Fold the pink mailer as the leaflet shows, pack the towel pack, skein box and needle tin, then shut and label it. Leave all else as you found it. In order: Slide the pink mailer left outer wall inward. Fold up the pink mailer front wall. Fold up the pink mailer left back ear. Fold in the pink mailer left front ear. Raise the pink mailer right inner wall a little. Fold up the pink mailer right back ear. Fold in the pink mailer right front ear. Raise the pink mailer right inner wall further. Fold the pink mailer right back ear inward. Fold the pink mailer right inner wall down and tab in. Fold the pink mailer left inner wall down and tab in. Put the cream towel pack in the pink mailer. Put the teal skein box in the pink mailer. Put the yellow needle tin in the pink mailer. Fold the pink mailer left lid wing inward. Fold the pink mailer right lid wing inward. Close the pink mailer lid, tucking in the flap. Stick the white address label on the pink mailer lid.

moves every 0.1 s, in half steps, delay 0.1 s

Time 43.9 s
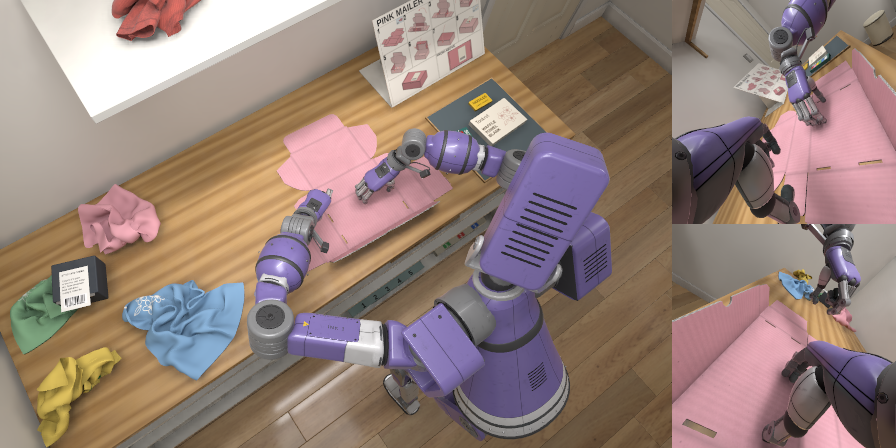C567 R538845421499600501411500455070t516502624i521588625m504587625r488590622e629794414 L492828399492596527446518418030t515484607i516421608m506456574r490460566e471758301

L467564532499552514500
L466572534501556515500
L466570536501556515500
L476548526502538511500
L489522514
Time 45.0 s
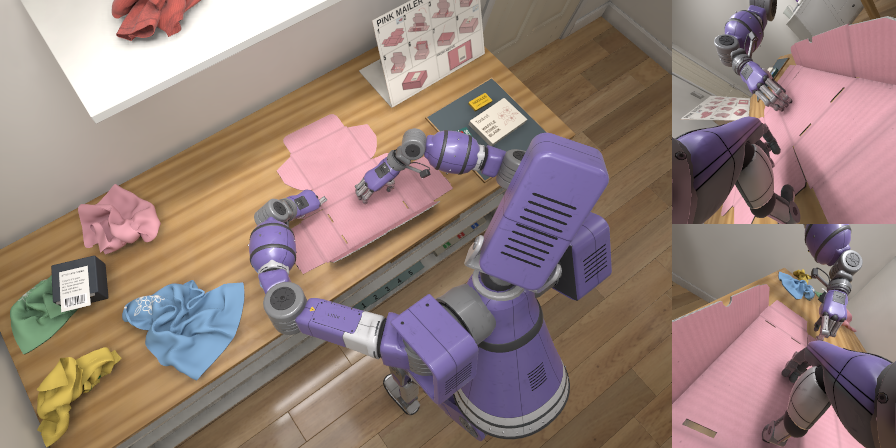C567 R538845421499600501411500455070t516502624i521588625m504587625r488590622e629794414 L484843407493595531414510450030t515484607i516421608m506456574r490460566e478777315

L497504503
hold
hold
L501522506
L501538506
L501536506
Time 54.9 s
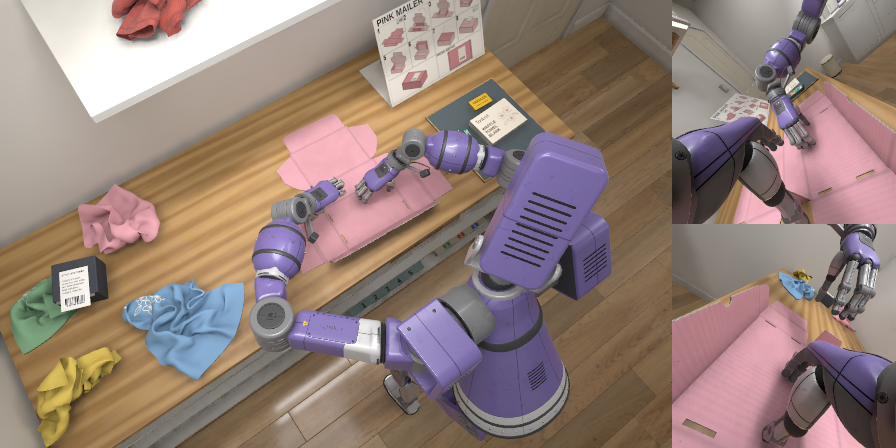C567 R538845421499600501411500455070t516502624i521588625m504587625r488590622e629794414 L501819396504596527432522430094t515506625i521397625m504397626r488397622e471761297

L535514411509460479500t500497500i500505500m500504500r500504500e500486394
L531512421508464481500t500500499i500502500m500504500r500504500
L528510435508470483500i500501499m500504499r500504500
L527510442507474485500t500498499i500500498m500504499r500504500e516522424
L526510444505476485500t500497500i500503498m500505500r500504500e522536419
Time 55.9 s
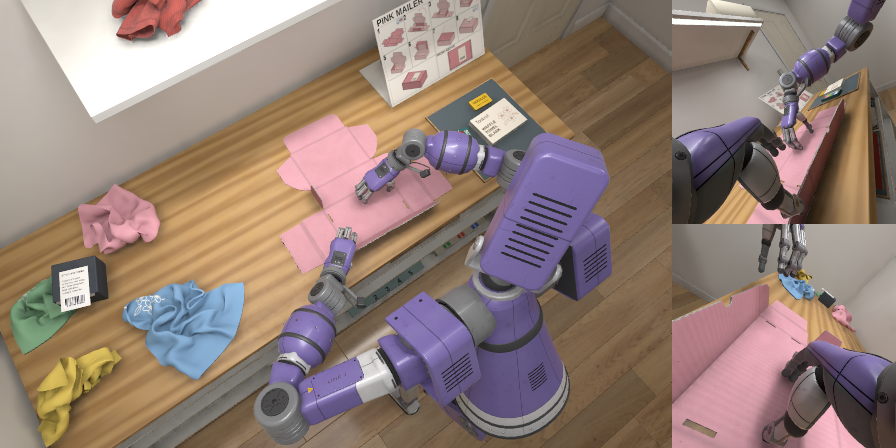C567 R538845421499600501411500455070t515502624i521588625m504587625r488590622e629794414 L514822366510591541478542412072t515496625i521408626m504409626r488408622e478765259

Lt500485499i500502500m500505499r500502500
Lt500499500i500501500m500501500
Lt500502500i500502499
hold
hold
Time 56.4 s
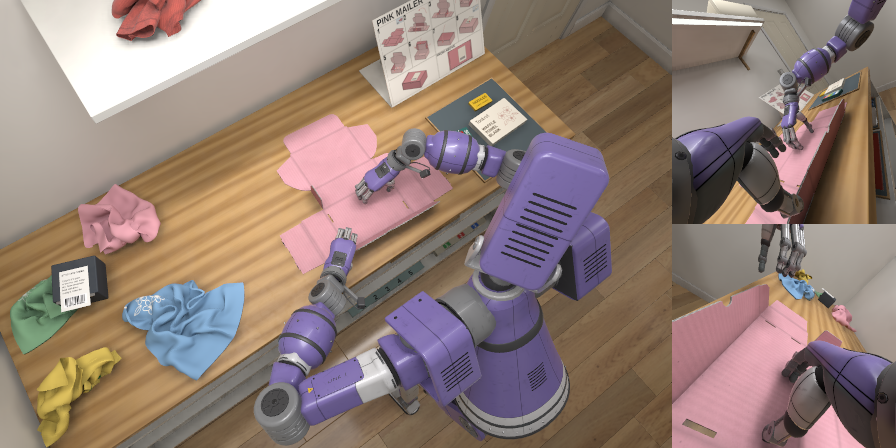C567 R538845421499600501411500455070t516502624i521588625m504587625r488590622e629794414 L514822366510591541478542412069t515495624i521410625m504411625r488409622e478765260

L491526512
L484560527
L478582536
L477586540
L478558534500502500500
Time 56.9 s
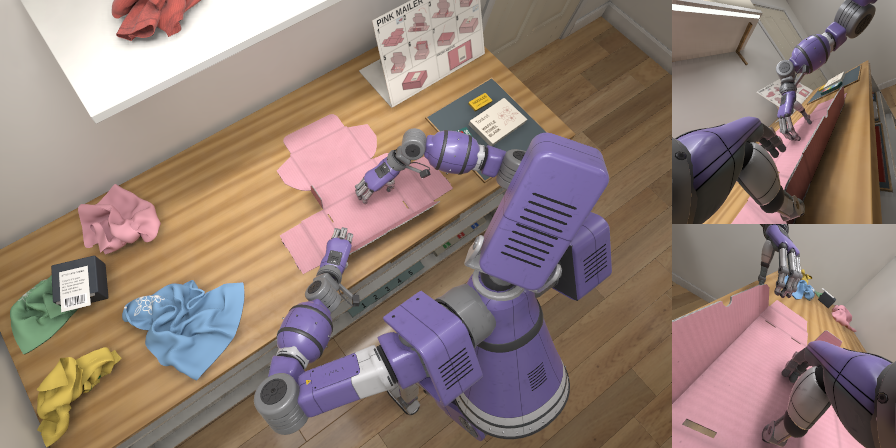C567 R538845421499600501411500455070t516502624i521588625m504587625r488590622e629794414 L511836372511591541478542412070t515496624i521410625m504411625r488410622e477774267

L483522529500504500500
L488494528500512500500
L491488531500520500500
L490484537500524500500
L495486540500528500500
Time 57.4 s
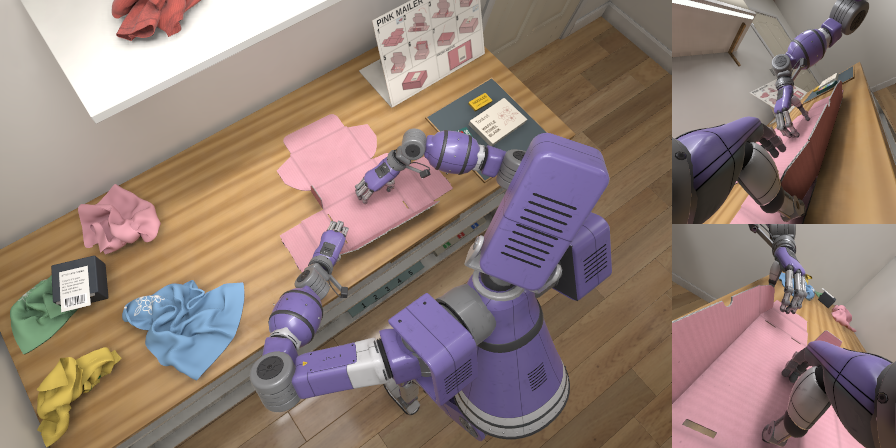C567 R538845421499600501411500455070t516502624i521588625m504587625r488590622e629794414 L508837379516590540467543416071t516497624i521410625m504411625r488410622e473768279

L500484545500536500500t499499500
L512484548500546502500
L524484548498552502500t498498500e506444616
L538490543498554502500e514474605
L549494537498552500500t498497500e517496590
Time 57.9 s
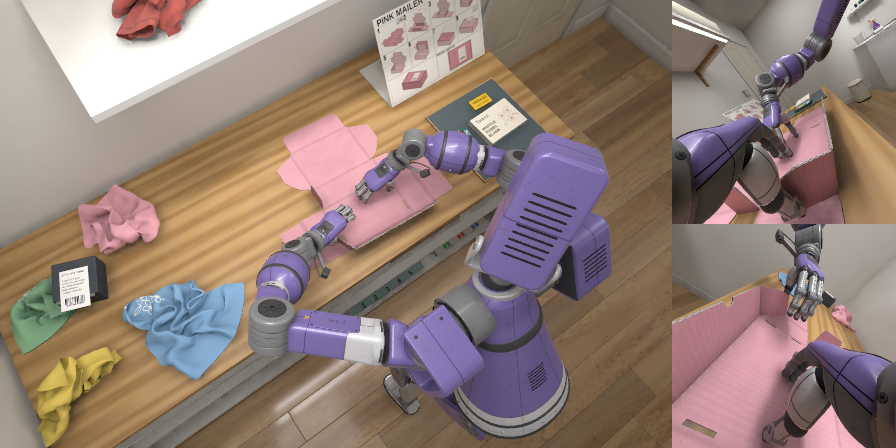C567 R538845421499600501411500455070t516502624i521588625m504587625r488590622e629794414 L513833389529590531437543435071t515497624i521410625m504411625r488410622e472754306

L557500531498542500500e517514571
L560506523498530500500e514522548
L561510513500522500500e511522533
L563514501500518500500t500497500
L557518490500510500500
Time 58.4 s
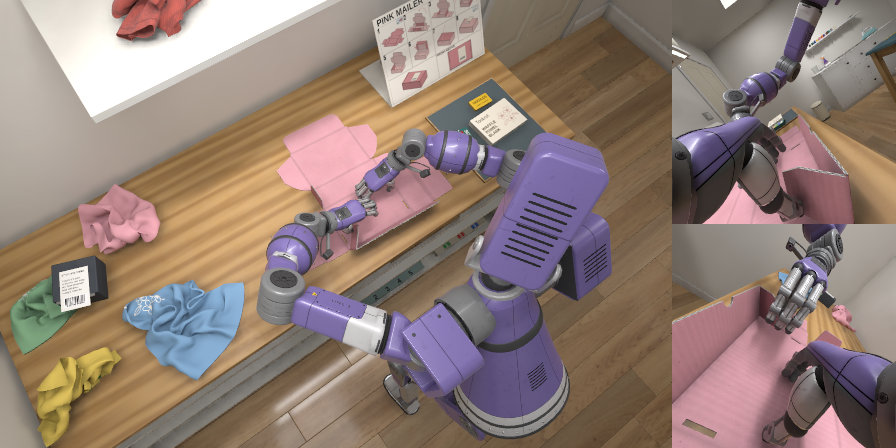C567 R538845421499600501411500455071t516502624i521588625m504587625r488590622e629794414 L529834393536591521422542454070t514496624i521410625m504411625r488410622e476757318

L553518483
L529512488t501498501
L511506496
hold
L493500503t501500500
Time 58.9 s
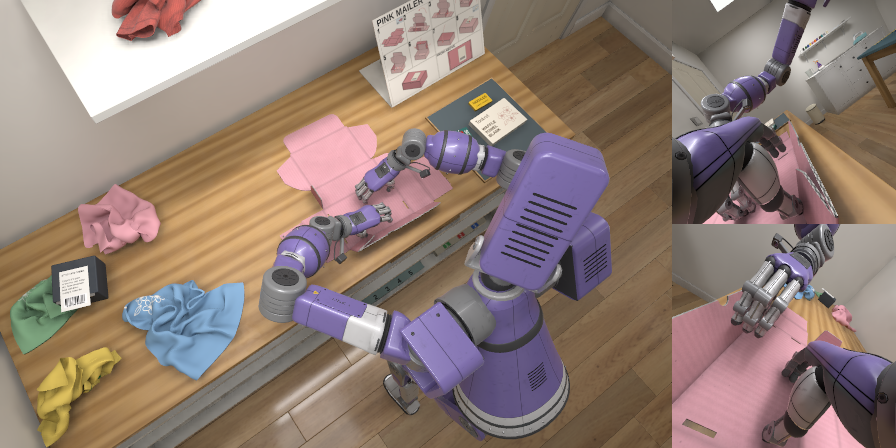C567 R538845421499600501411500455071t516502624i521588625m504587625r488590622e629794414 L536836390537591521421542456068t514494625i521410625m504411625r488410622e476759319

L476488509500496498500
L460476516500494500500t501501500
L451470518500494500500t502501500
R509526498 L450466514498492500500t502501500
R509494498 L446450496498484500500t501501499
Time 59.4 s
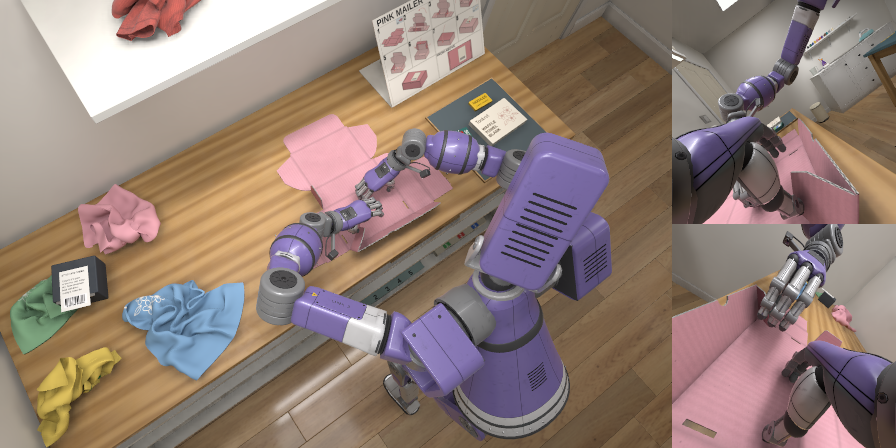C567 R538845421499600501411500455070t515503624i521589625m504588625r488590622e629794414 L527830393536591522423542452069t515495625i521410625m504411625r488410622e475755316

R516464501498498500500 L445432478500478500500
R547450518499496504500 L463422463500482500500t499501500e484460415
R585458535497494505500t500499500i500501500 L489430473497490503500e493466445
R599474544 L510466519486498517500
R563486530498498502500 L515496536484502519500
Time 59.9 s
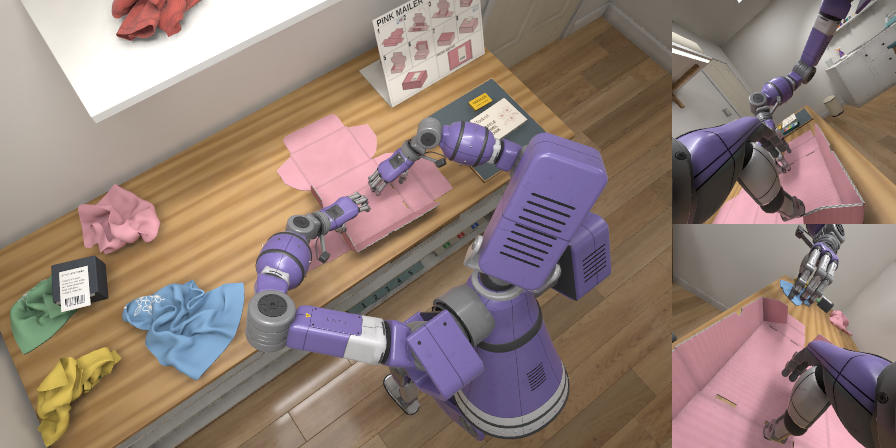C567 R552836427497600499412497453069t515505625i521589625m504589625r488590622e642789415 L520815389529593524428538442071t515496625i521410625m504411625r488410622e473743304

hold
Rm500501500
hold
hold
R502502502
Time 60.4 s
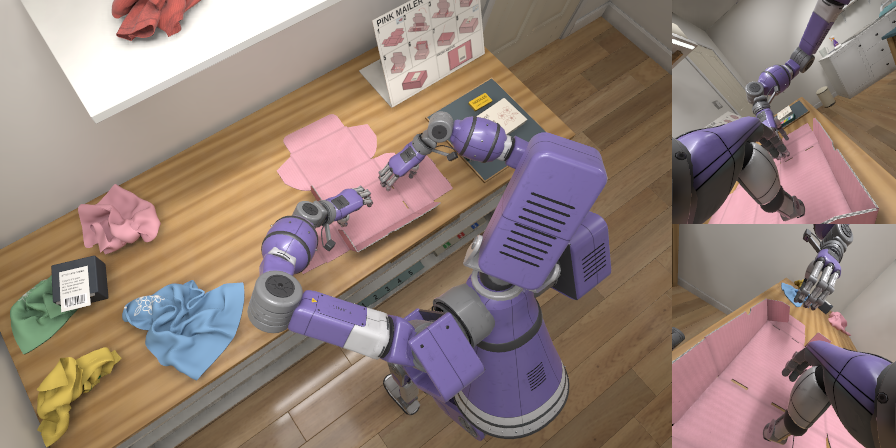C567 R555835428497600499412497452070t515504625i521589625m504590625r488590622e644789415 L520815392525595519426531441070t515496625i521410625m504411625r488410622e475740309

R507496504 L502502509497500503500
R522488511500498502500 L507504524491502512500e516480540
R548480525497498503500 L517508547483504523500e538460582
R578478537497496505500 L527516575474506535500e571448628
R597474545497494505500 L525516581472506537500e584456631
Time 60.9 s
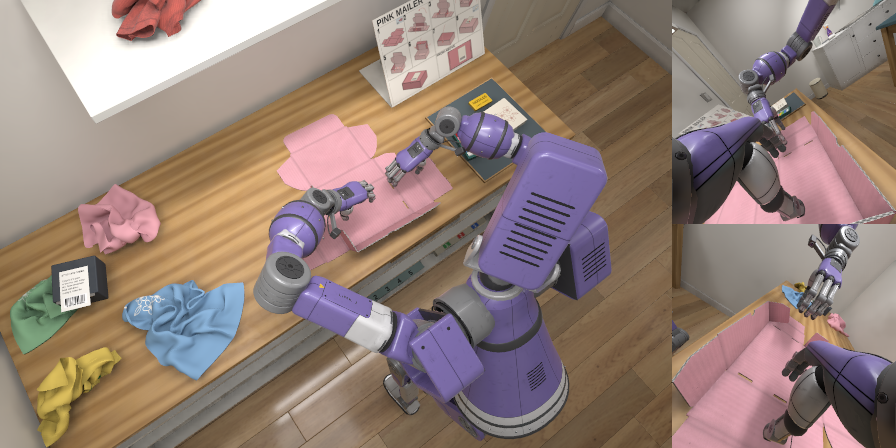C567 R564832433495600498413494451070t515504625i521589625m504590625r488590622e651786414 L523817400511599508421513440070t515496625i521410625m504411625r488410622e482733325

R607476546495494503500 L516512550482504525500e558476580
R588478537497496503500 L505504515e521494527
R549486521
R513498505
hold
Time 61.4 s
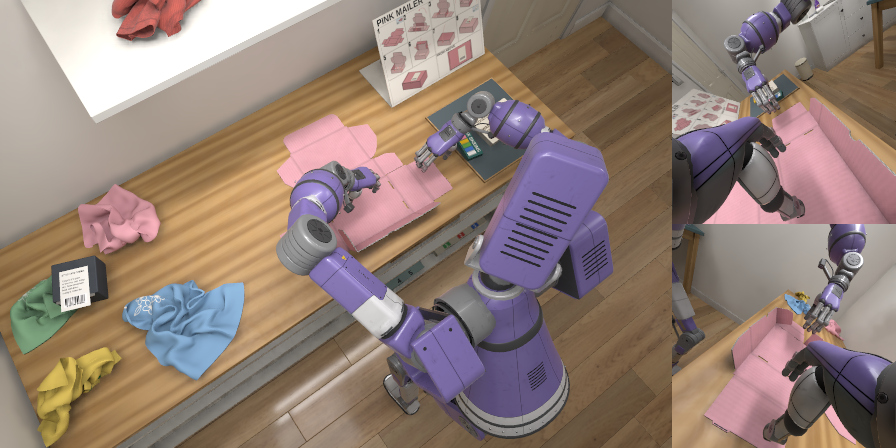C567 R581827440492600496415491448070t515504625i521589625m504590625r488590622e661781412 L524819407500600500419500441070t515496625i521410625m504411625r488410622e490730335

hold
hold
hold
L500498498
R498502498 L501498496
hold
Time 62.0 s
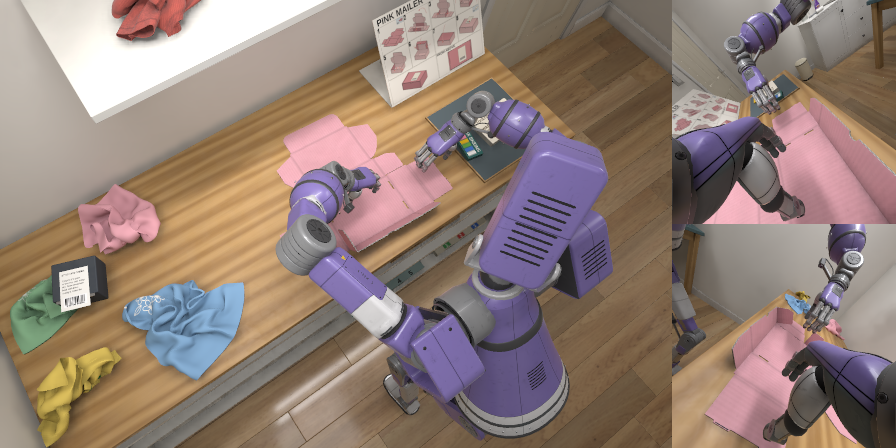C567 R581828440492600496415491449070t515504625i521589625m504590625r488590622e661781412 L524818406500600500419500441070t515496625i521410625m504411625r488410622e489730335

hold
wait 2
Rt500498500i499503501m500492498r500497500
Rt500492500i497509501m500470486r500478494
Rt500487499i496512499m501459468r501460477
Rt500486498i496512497m502465456r502456454
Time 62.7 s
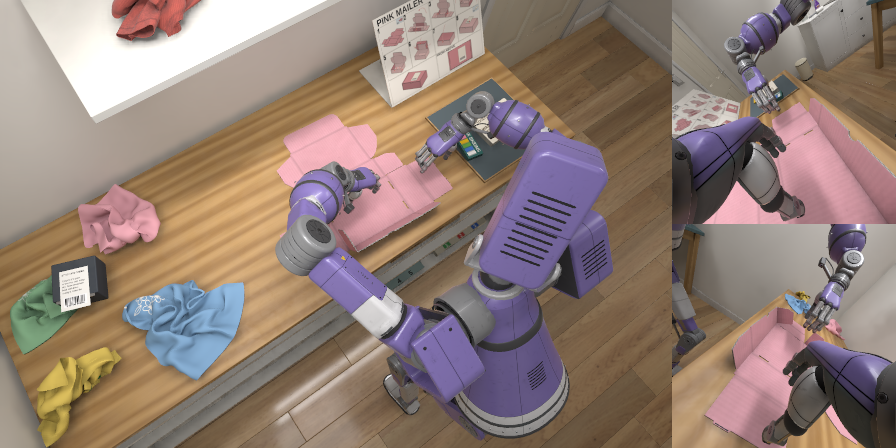C567 R581828440492600496415491449068t515497625i518598626m504561611r488567615e661781412 L524818406500600500419500441070t515496625i521410625m504411625r488410622e489730335

Ri497507498m502483464r502473453
Rm501495480r502490472
hold
Rr500500495
R502510502t500503501i500497501 L509504508
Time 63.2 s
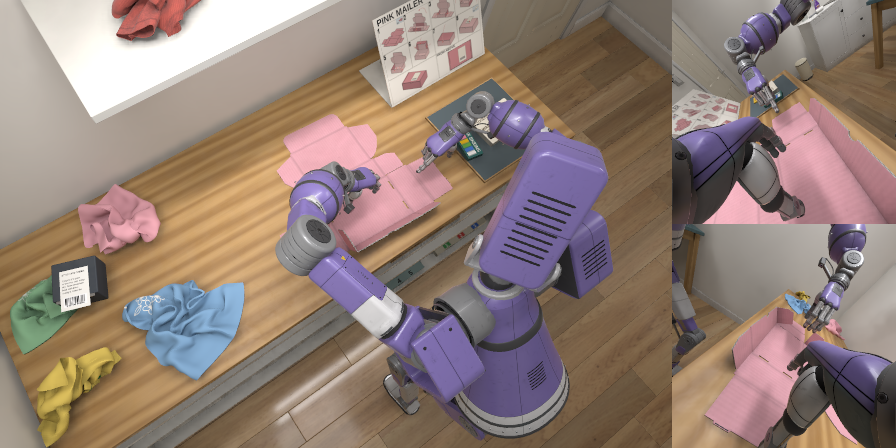C567 R581828440492600496415491449072t515488623i515605624m506544575r490539569e661781412 L524818406500600500419500441070t515496625i521410625m504411625r488410622e489730335

R509538506 L533514528e514518528
R516566512t500506501i500497501 L557524547e530526549
R519580514498498500500t500504501i500497501 L569530558e540532560
R517568514t500510502i500490502m500500498r500501499 L569528560e541538558
R509542504t500504500i500496500m500500499r500501500e495518497 L568532556e536554551
